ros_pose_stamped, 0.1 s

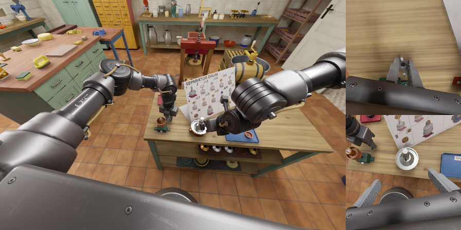R 453 -98 202, 46 20 -87, 41 -91 0, 110. L 589 127 21, 0 0 -100, -16 -99 0, 19. Base. Camera 126 14 646, 62 12 -77, 18 -98 0
right_pose: {position: {x: 0.4526, y: -0.0982, z: 0.2023}, orientation: {x: -0.944, y: -0.202, z: -0.254, w: 0.054}}
right_gripper: {position: 0.1100}
left_pose: {position: {x: 0.5890, y: 0.1270, z: 0.0212}, orientation: {x: 0.997, y: -0.083, z: 0.001, w: 0.002}}
left_gripper: {position: 0.0190}
base: {forward: 0.0000, left: 0.0000, turn_left: 0.000}

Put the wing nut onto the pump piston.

right_pose: {position: {x: 0.4524, y: -0.0981, z: 0.2027}, orientation: {x: -0.944, y: -0.202, z: -0.254, w: 0.054}}
left_pose: {position: {x: 0.5879, y: 0.1269, z: 0.0472}, orientation: {x: 0.997, y: -0.074, z: 0.001, w: 0.001}}
left_gripper: {position: 0.0001}
base: {forward: 0.0001, left: 0.0000, turn_left: 0.000}
